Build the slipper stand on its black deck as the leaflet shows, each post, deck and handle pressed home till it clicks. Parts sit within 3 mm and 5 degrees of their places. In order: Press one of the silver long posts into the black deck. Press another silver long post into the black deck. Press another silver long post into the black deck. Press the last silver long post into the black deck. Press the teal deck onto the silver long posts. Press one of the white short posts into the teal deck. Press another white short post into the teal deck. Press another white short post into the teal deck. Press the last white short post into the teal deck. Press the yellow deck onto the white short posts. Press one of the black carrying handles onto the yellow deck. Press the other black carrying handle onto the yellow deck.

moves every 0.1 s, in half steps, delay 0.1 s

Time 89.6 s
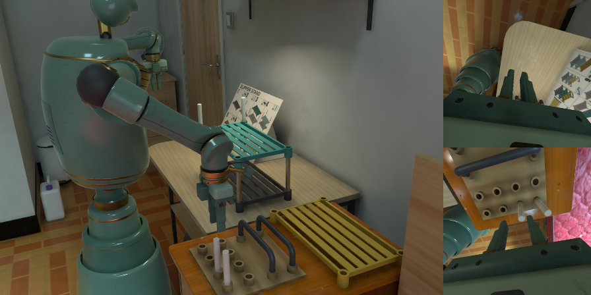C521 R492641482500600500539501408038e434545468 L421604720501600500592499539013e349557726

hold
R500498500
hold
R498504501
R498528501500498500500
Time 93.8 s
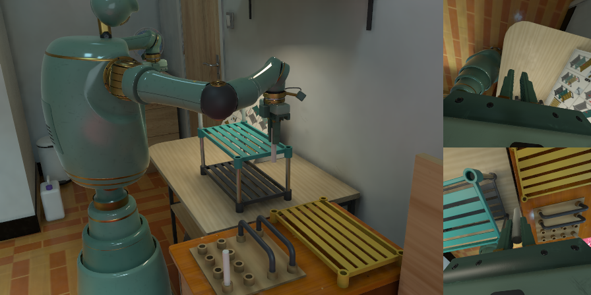C521 R537613562498600499539500408015e497564502 L421604720501600500592499539013e349557726

R546474585499500498500
R540478574
R534486558
R524498538
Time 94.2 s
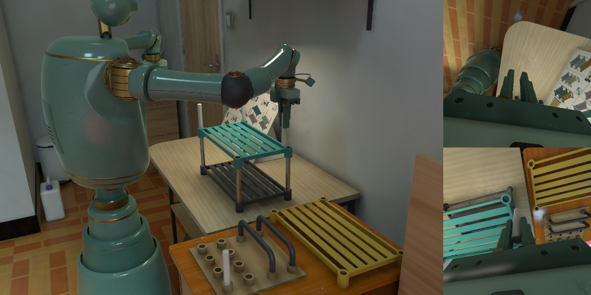C521 R547607580498600499539500408015e507562522 L421604720501600500592499539013e349557726

R513502521
hold
R500500500
hold
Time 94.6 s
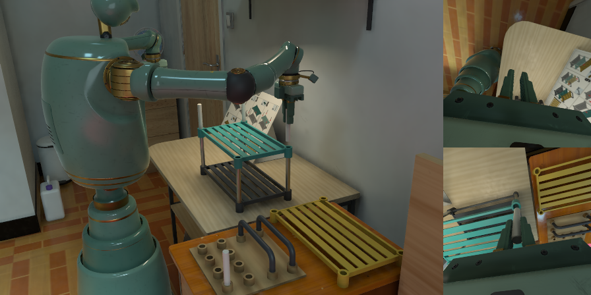C521 R550607586499600499539500408015e509562528 L421604720501600500592499539013e349557726

hold
R502510499
R503524503501500502500
R503530503
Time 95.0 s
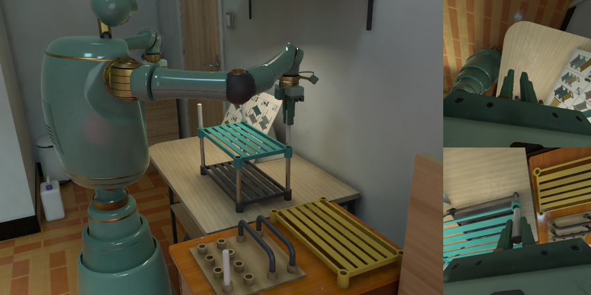C521 R551609586499600499539500408015e509562528 L421604720501600500592499539013e349557726

R503526501
R500520500
R497518499
R499518498
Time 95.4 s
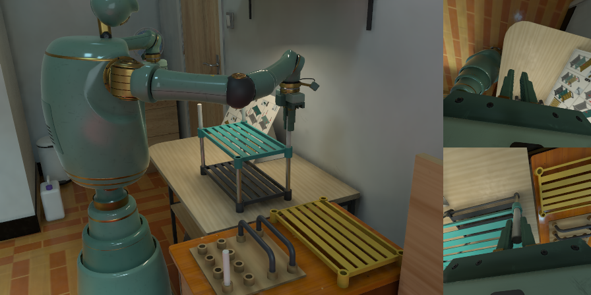C521 R551614587498600500539501408015e509565529 L421604720501600500592499539013e349557726

R500514500
R500510500
R499506498
R499506498
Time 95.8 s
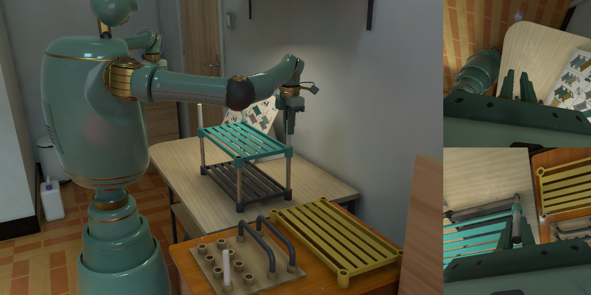C521 R551616587498600500539501408015e509567529 L421604720501600500592499539013e349557726

hold
hold
R500500500500500500500
hold
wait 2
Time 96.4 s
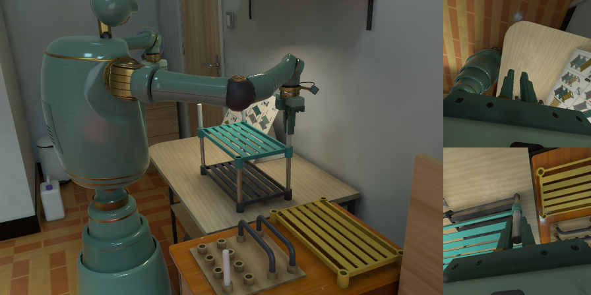C521 R551616587498600500539501408015e508567529 L421604720501600500592499539013e349557726

R500500500500500500523
hold
hold
hold
R499496498
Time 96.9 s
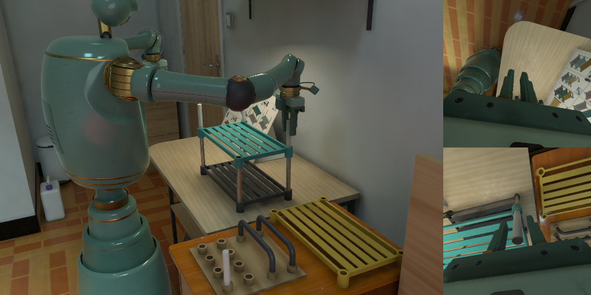C521 R551617587498600500539501408038e509567529 L421604720501600500592499539013e349557726

R499484498498500501500
R499466498
R498444501
R495430498
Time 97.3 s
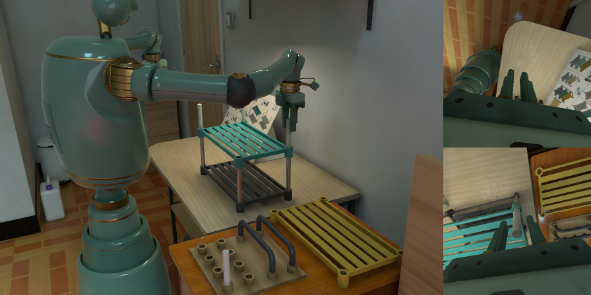C521 R551612587498600500539500408038e509565529 L421604720501600500592499539013e349557726

R469452476
R440488451
R426512432
R423520425
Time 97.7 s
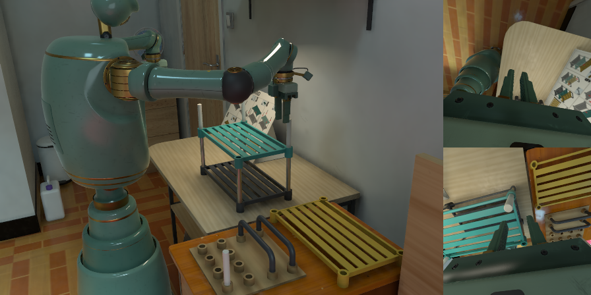C521 R543604580499600500539500408038e507560521 L421604720501600500592499539013e349557726

R425524420501500502500
R429528418
R432528415
R433528412
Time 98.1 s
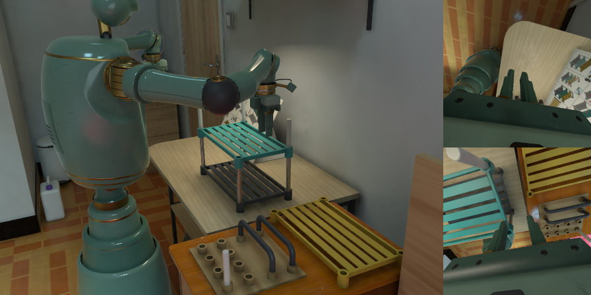C521 R527609563499600500539500408038e497561501 L421604720501600500592499539013e349557726

R438530408
R442530407
R445530404
R449530404
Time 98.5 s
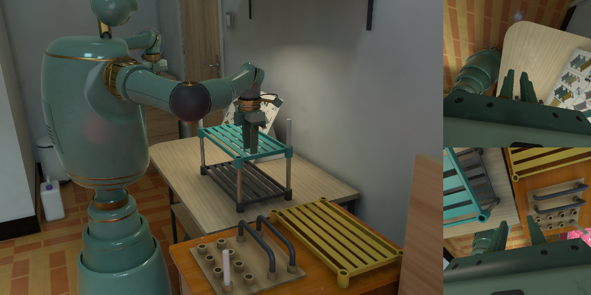C521 R515616543499600500539500408038e480560483 L421604720501600500592499539013e349557726

R453532402500500500500
R457532401
R460530400
R464530398e411482477
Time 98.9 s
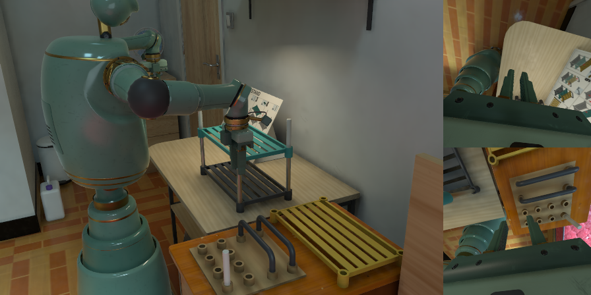C521 R505623522499600500539500408038e459553472 L421604720501600500592499539013e349557726

R470532396e418490483
R473532399e429492489
R477532397e439496494
R480530396e449502496
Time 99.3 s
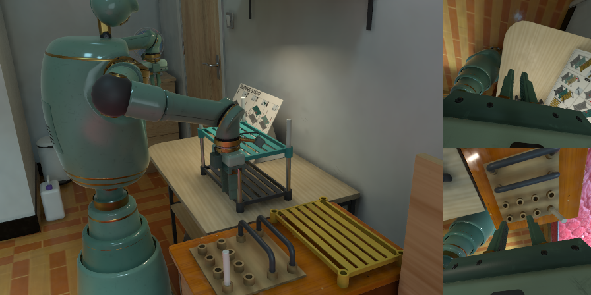C521 R499630500499600500539501408038e441550468 L421604720501600500592499539013e349557726

R485532396e458506497
R489534395e471512498
R496532407
R499530421
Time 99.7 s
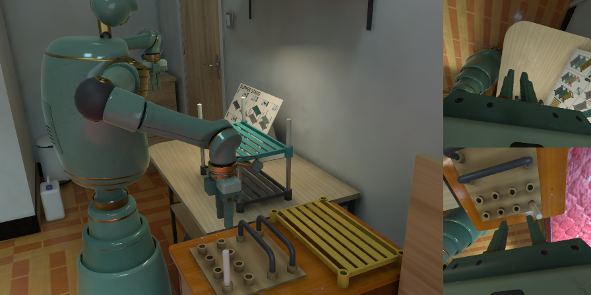C521 R497637477499600500539501408038e432552467 L421604720501600500592499539013e349557726

R501526444
R503520464
R502510482497498499500
hold
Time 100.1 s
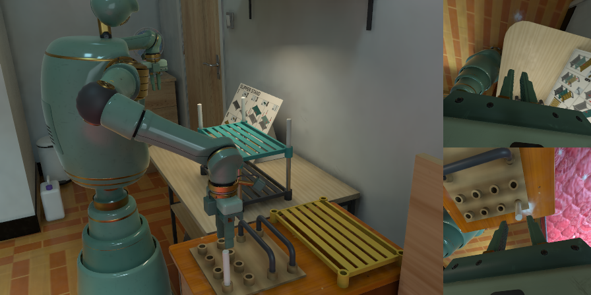C521 R497642466500600500539500408038e433554467 L421604720501600500592499539013e349557726

hold
hold
hold
hold
R502526499e506514500
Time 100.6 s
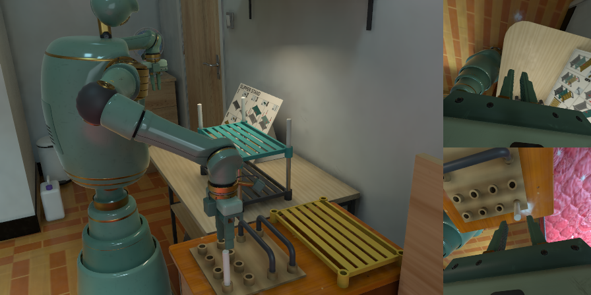C521 R497642466500600499539499408038e433554467 L421604720501600500592499539013e349557726

R501552497e517524500
R501564497
R499564498
R497552499
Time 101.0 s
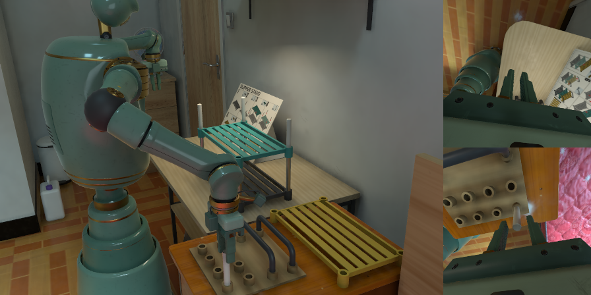C521 R497654466500600500539500408038e436558467 L421604720501600500592499539013e349557726

R498534501
R500516500
hold
R500500500
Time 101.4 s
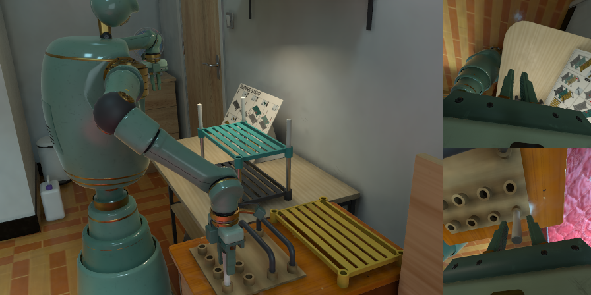C521 R497660466500600500539500408038e441560467 L421604720501600500592499539013e349557726

hold
R500500500500500500462
hold
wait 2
R500496500
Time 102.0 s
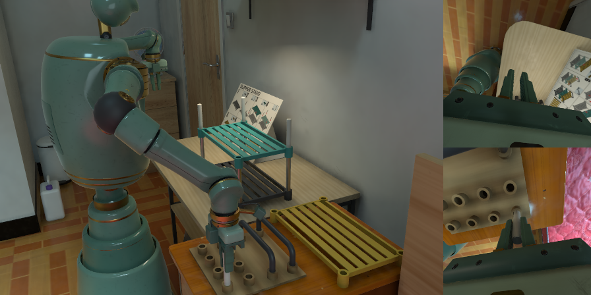C521 R497660466500600500539500408015e441560467 L421604720501600500592499539013e349557726

R498484501
R498468501e478496498
R500452500
R500442506
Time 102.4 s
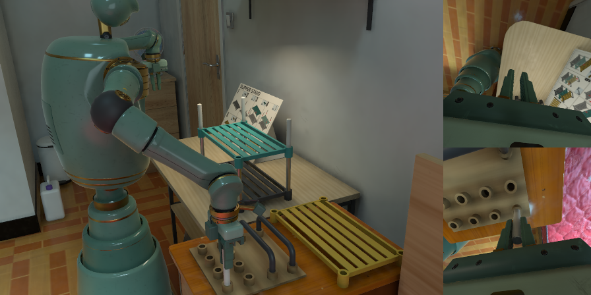C521 R497657466500600499539499408015e438559467 L421604720501600500592499539013e349557726

R504442531
R507446562
R509450582e500484500
R510454591e509490501
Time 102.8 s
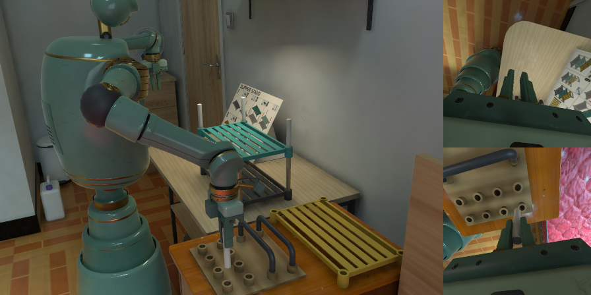C521 R498645473500600499539499408015e435554467 L421604720501600500592499539013e349557726

R511456594e515488500
R510458597503500501500e527490502
R510458597e536492503
R512458596e543496505
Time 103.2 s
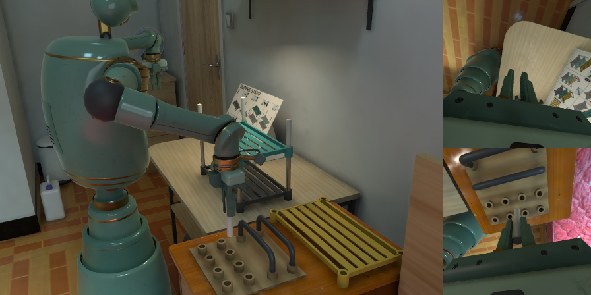C521 R500635492500600499539499408015e438552467 L421604720501600500592499539013e349557726

R511458594e548500507
R511460594e556504510
R510460595e561508513
R510460597
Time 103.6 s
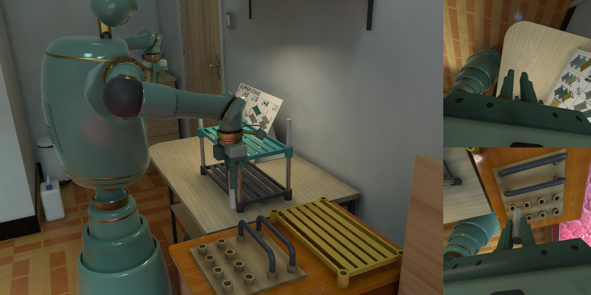C521 R502626513500600499539500408015e448552469 L421604720501600500592499539013e349557726

R510460597
R510462597
R510462595
R510462597
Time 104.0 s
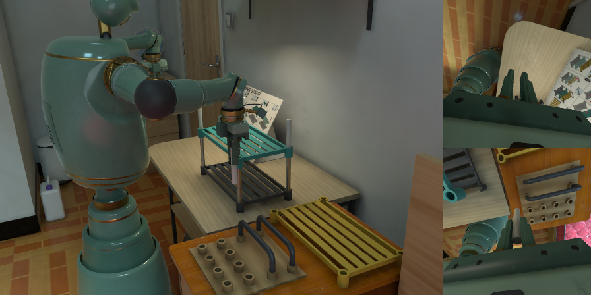C521 R504617534499600500540500408015e464555474 L421604720501600500592499539013e349557726

R510464597
R510466597
R509472589
R509478576e562502566
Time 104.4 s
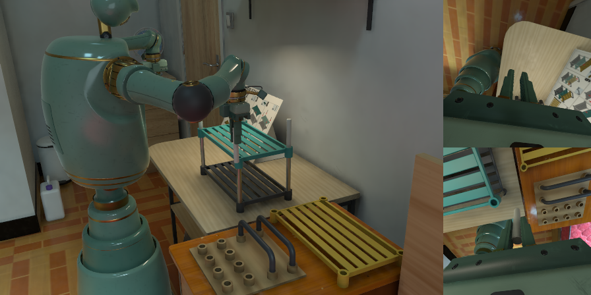C521 R506609555499600500540500408015e484560486 L421604720501600500592499539013e349557726

R506488554500502500500
R502496538
R500502517
hold
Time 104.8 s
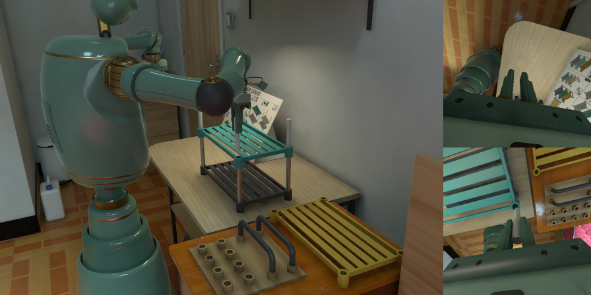C521 R507607567499600499539500408015e494561497 L421604720501600500592499539013e349556726

hold
hold
R502514499
R503530497501500502500
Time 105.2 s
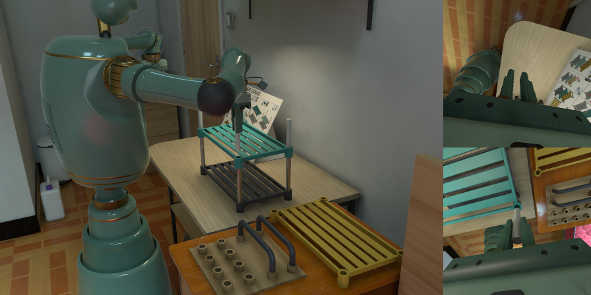C521 R507607568499600500539500408015e494561498 L421604720501600500592499539013e349556726

R503532497
R501524497502500499500
R497518499
R498516501
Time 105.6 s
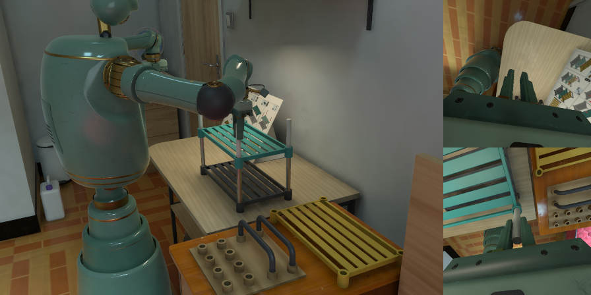C521 R508613568498600500539501408015e494564497 L421604720501600500592499539013e349556726

R500516500
R500512500
R500508500
R500504500
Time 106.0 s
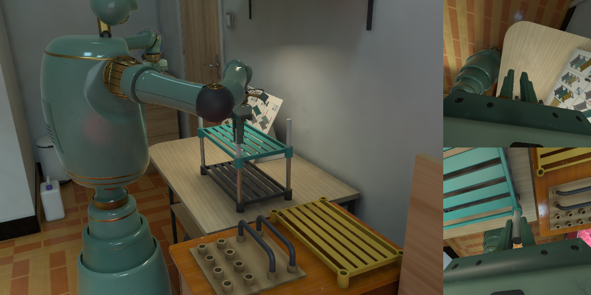C521 R508616568498600500539501408015e493565497 L421604720501600500592499539013e349556726

R500504500
hold
hold
R500500500
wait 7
R500500500500500500523
hold
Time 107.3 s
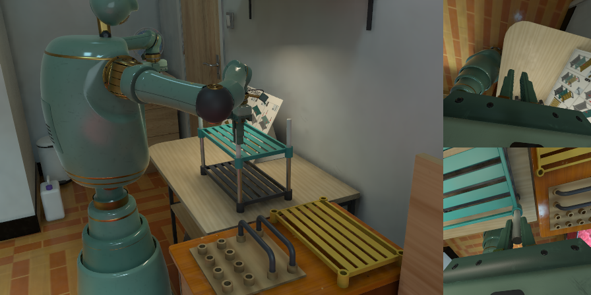C521 R508616568498600500539501408015e493565497 L421604720501600500592499539013e349556726

hold
hold
R497494499
R499480498
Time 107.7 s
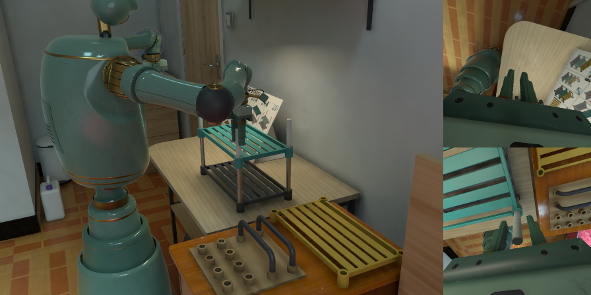C521 R508616568498600500539501408038e493565497 L421604720501600500592499539013e349556726

R500460500
R500438500
R503426497501498502500
R512434482501488502500
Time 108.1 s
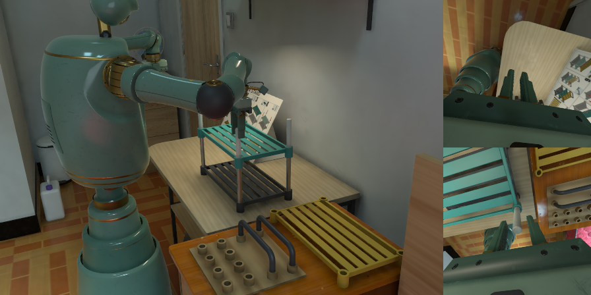C521 R508608568499600500539501408038e494562497 L421604720501600500592499539013e349556726

R525452466500478500500
R535488452498470501500
R539522446498466501500
R541540445499464498500
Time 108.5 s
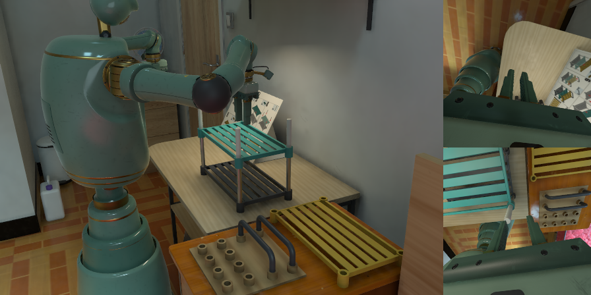C521 R513599561498600500552501415038e491558494 L421604720501600500592499539013e349556726

R538546449499464498500
R535548452500464500500
R532548457500464500500
R532548457499464498500
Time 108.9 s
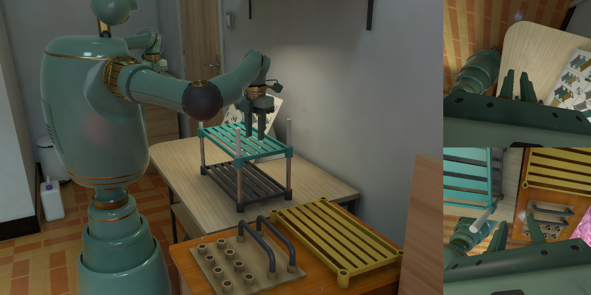C521 R521608550498600500573501432038e486561488 L421604720501600500592499539013e349556726

R531548458499464498500
R531550458499464498500
R529550459499464498500
R530550460502464499500
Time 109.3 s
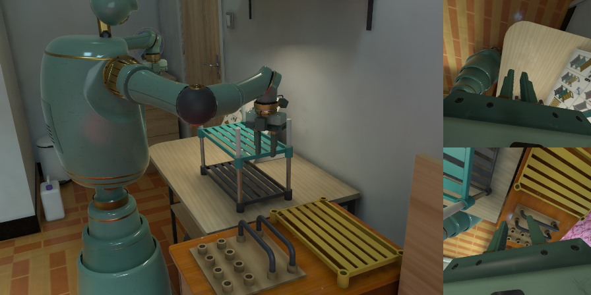C521 R528619541499600499589501454038e483563486 L421604720501600500592499539013e349556726

R531550460502464499500
R531552458499464498500
R530554460499464498500
R530556460499464498500
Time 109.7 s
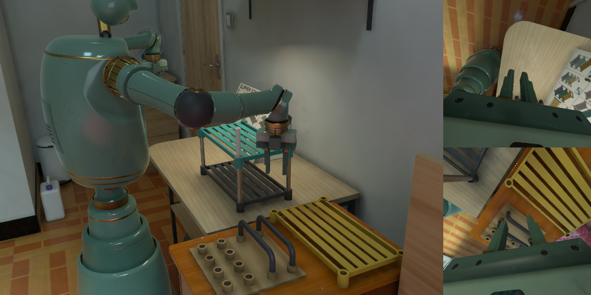C521 R535630533499600500598501479038e482564485 L421604720501600500592499539013e349556726

R531556460500464500500
R531558458502464499500
R532560457501466497500
R534566456499464498500
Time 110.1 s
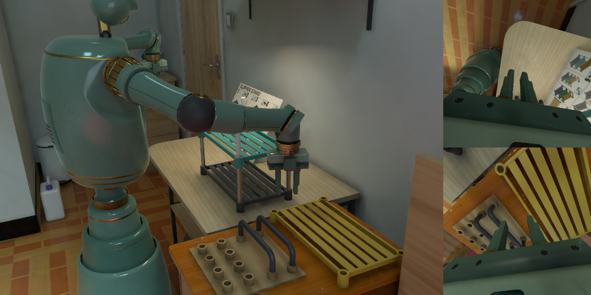C521 R542643524499600500600501506038e483568487 L421604720501600500592499539013e349556726

R534568456500464500500
R531568460500470500500
R527562466501476497500
R519546477501482497500
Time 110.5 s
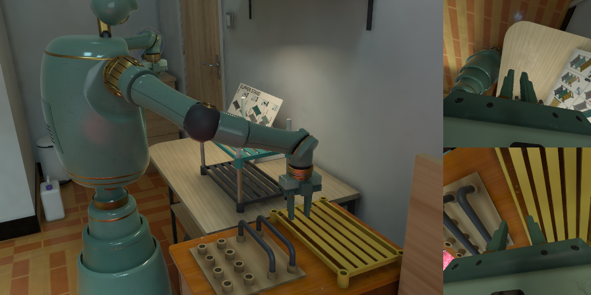C521 R550658514499600500595501531038e487576492 L421604720501600500592499539013e349556726

R510528487499490498500
R505512496499496498500
R502504499
hold
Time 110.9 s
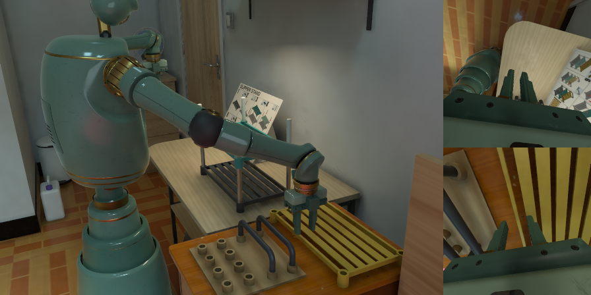C521 R552665511500600500592500539038e488580495 L421604720501600500592499539013e349556726

hold
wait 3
R499500503
hold
hold
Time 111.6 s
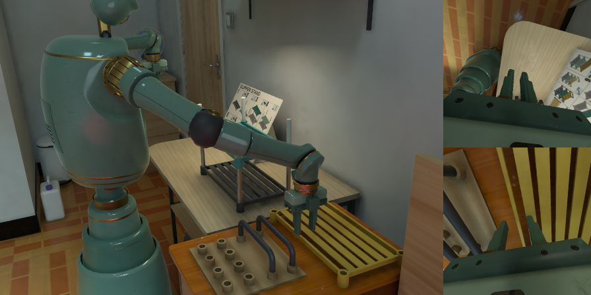C521 R553665511500600500592500539038e488580495 L421604720501600500592499539013e349556726

R500500500500500500476
R500506500
R502512499
R502516499
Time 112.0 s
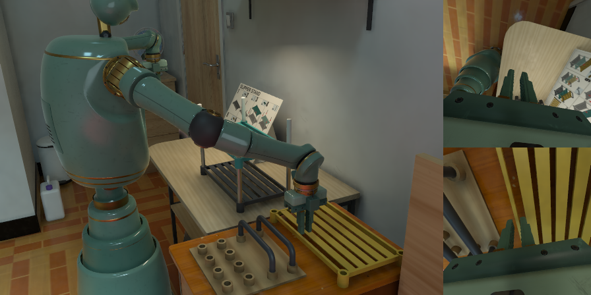C521 R553666511500600500592500539014e488580496 L421604720501600500592499539013e349556726

R499520498
R498530501
R500536500
R500534500
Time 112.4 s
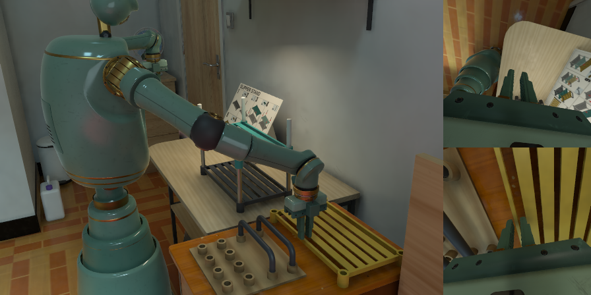C521 R553671511500600500592500539014e489583498 L421604720501600500592499539013e349556726

R499526498
R498514501
hold
hold
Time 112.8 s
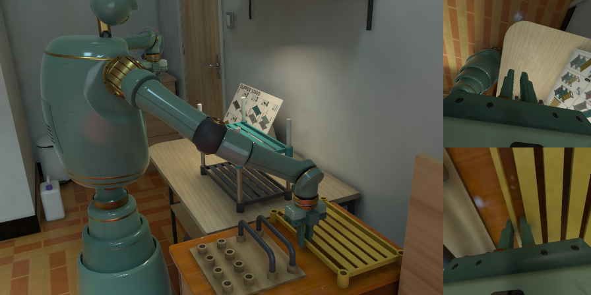C521 R553677511500600500592500539014e490587501 L421604720501600500592499539013e349556726

R499498498
hold
hold
R500498500500500500486
hold
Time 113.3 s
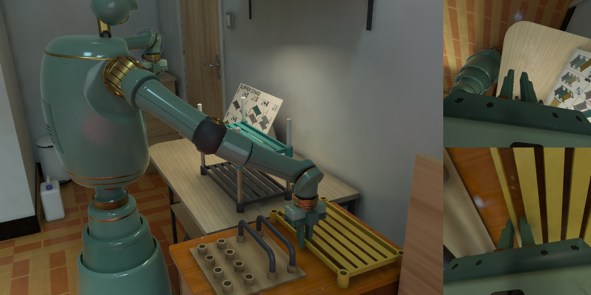C521 R553676511500600500592500539014e490587501 L421604720501600500592499539013e349556726

hold
hold
R500492500
R500480500
R500466500
